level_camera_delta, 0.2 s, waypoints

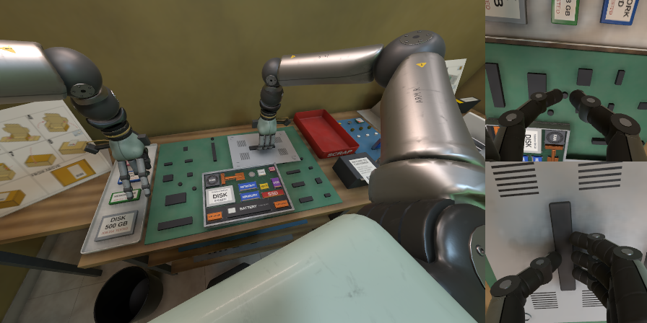R 90 504 522, -4 100 0, 18 1 -98, 10, tips 0 -14 145, 23 13 147, 0 13 147, -23 13 146. L -310 415 317, 0 100 0, -21 0 98, 7, tips 0 13 145, 23 -103 129, 0 -11 147, -23 -103 129. Base. Head -25 50. Camera 549, 0 77 64, 100 0 0

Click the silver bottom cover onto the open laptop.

R500501500500500500492t500504500i500500500m500497500r500500500 L500500500500500500501t500500500i500500500m500500500r500500500 B500500500 E501500
